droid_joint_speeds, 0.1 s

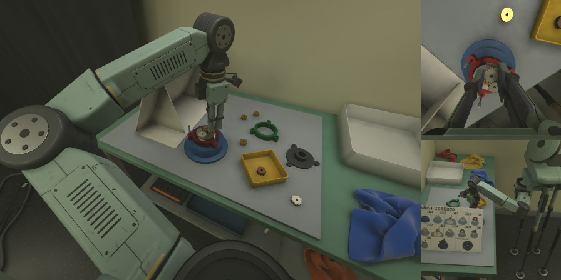R joints -78 108 69 107 66 104 14, 631 147 124, 0 0 -100, -76 -65 0, 23. Torso joints 577. Base. Head 18 45. Camera 233 25 459, 67 22 -71, 31 -95 0

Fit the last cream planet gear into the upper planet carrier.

[0.00, -0.02, 0.03, 0.01, 0.03, -0.02, 0.00, 0.87, 0.000, 0.000, 0.000, 0.00, 0.00, 0.00]
